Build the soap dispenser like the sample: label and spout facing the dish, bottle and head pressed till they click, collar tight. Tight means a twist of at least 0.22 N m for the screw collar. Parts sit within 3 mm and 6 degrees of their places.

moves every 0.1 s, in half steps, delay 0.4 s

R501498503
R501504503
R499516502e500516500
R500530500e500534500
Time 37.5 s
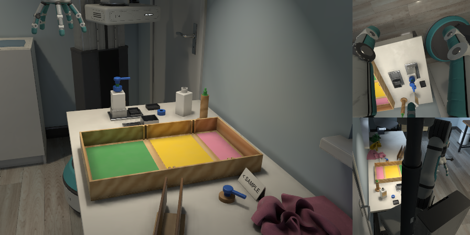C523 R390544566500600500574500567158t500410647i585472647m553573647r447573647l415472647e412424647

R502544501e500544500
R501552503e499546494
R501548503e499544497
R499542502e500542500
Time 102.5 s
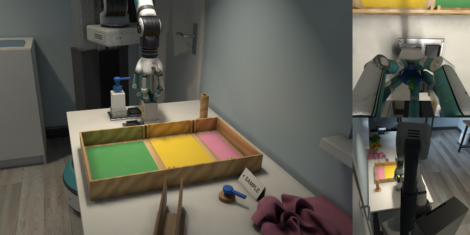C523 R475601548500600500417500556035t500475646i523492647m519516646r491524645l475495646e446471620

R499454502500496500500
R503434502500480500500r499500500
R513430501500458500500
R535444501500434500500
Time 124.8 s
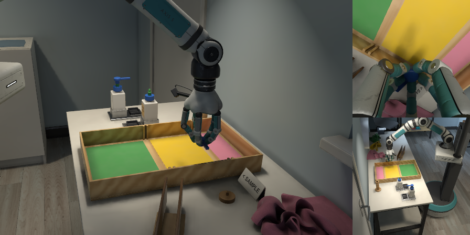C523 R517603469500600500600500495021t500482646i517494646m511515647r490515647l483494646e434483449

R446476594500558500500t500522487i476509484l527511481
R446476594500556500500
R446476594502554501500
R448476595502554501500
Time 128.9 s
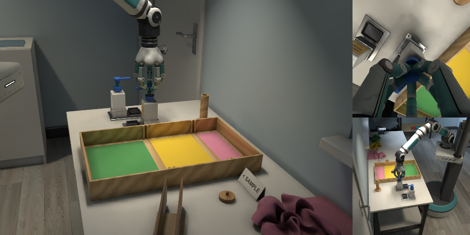C523 R475591549501600500506500400020t500483645i517495645m511515646r490516646l484494645e413480484

hold
R498492499
Rt500519489i475508483m483476482r516476482l526509483
Rt500507497i491503495m494491495r506491495l510503495
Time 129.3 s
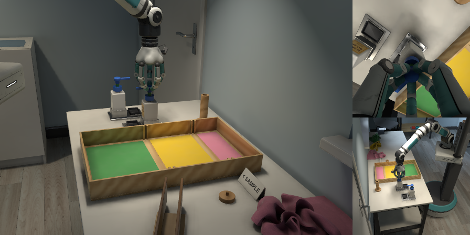C523 R475591549500600500506500400020t500483646i517495645m511515646r490515646l483494646e412480484

Rt500499500i501500500m501500500r501500500l501500500
Rr500500499l500500499
Rt500500499m500500499r500500499l500500499
Rt500500499i500500499m500500499r500500499l500500499
Rt500497499i502499499m501502499r499502499l498499499
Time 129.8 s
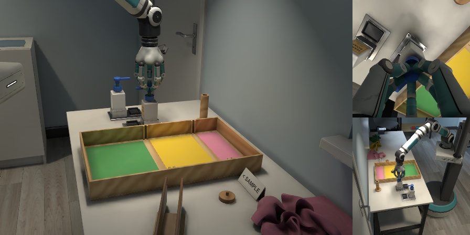C523 R475591549500600500506500400022t500482646i518495646m511516647r489516647l483494646e412479484

Rt500492500i507497500m504506499r496505499l493498500
Rr495506500l492498500
Rr496504500
Ri503499501m501502501r498502501
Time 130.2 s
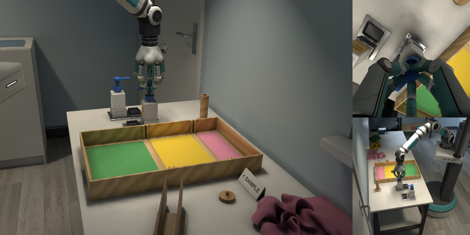C523 R475590549500600500506500400026t500481646i519494646m513517647r488518647l481493646e412479484

Rt500499501
R497496498t500497501i503499501m501502501r498502501l498500501
R497480498t500494500i506498500m503505500r496504500l495499500
R497460498t500491500i509497500m505507500r495507500l491498501
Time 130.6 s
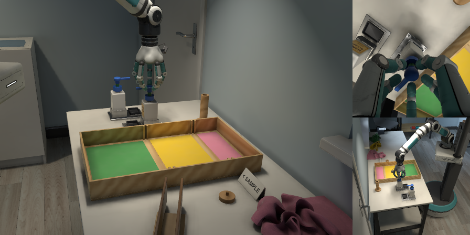C523 R475590549500600500506500400039t500473646i526492646m516522646r484523646l474491646e412479484

R494436494t500489500i511496500m507509500r494509500l489497500
R490420489t500490500i510497500m507509500r494509500l489496500
R485414486t500493500
R482420484i504499500
R482438484
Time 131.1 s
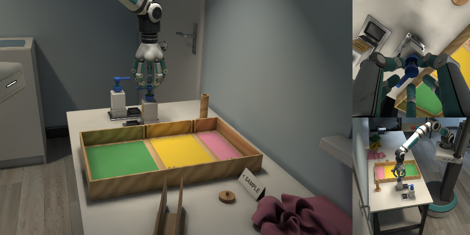C523 R475586549500600500506500400049t500467646i531490647m519526647r481526647l470490646e411477483

R488456490
R493478493
R497492498
hold
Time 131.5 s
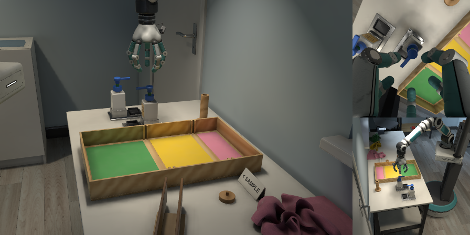C523 R472570546500600500506500400069t500457647i540487647m525535647r475535647l459487646e406469478

hold
hold
hold
hold
